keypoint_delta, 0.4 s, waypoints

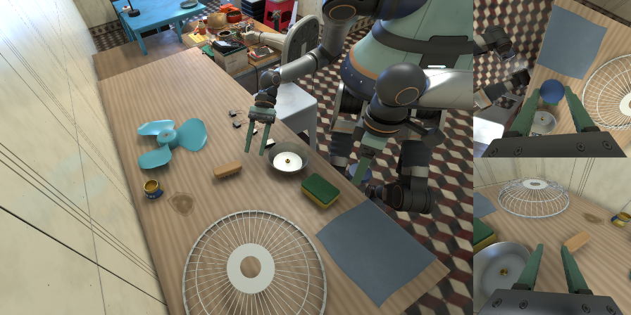R -10 578 527, -29 58 -76, -94 -2 34, 36. L 234 477 347, 0 100 1, -57 0 -82, 50. Camera 647, -9 75 65, 99 11 0

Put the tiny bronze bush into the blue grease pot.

R584498531556506509549510481 L500500500506500508495500492
